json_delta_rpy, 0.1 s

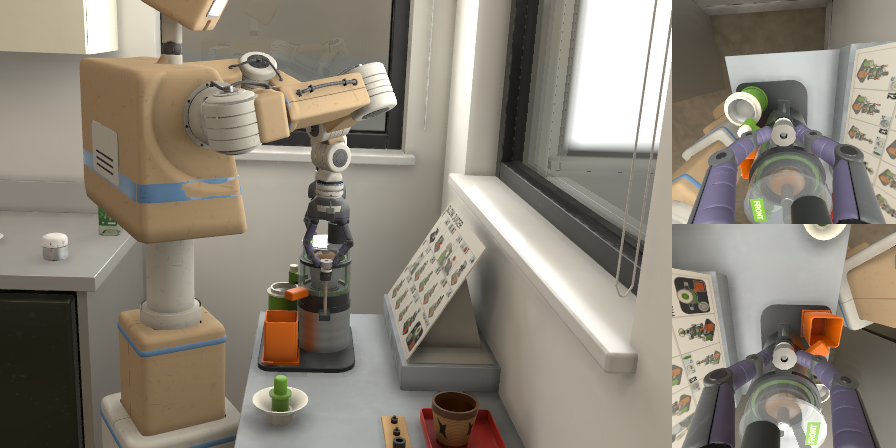R 344 -60 1014, 0 0 -100, -86 50 0, 23, tips 0 -20 146, 0 20 147. L 440 114 1013, 0 0 -100, 87 -50 0, 23, tips 0 19 146, 0 -20 146. Base. Camera -472 -1448 1525, 50 83 -26, 86 -51 4

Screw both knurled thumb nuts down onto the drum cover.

{"right": {"position": {"x": 0.1, "y": -0.3, "z": 0.3}, "rotation": {"roll": 0.0, "pitch": 0.1, "yaw": -12.8}, "grip": 0.06, "thumb": {"thumb_x": 0.0, "thumb_y": -3.8, "thumb_z": 1.4}, "index": {"index_x": 0.0, "index_y": 6.0, "index_z": 2.5}}, "left": {"position": {"x": -0.5, "y": -0.5, "z": 0.0}, "rotation": {"roll": 0.0, "pitch": 0.0, "yaw": -12.8}, "grip": 0.06, "thumb": {"thumb_x": 0.0, "thumb_y": 4.2, "thumb_z": 2.1}, "index": {"index_x": 0.0, "index_y": -6.1, "index_z": 2.4}}}
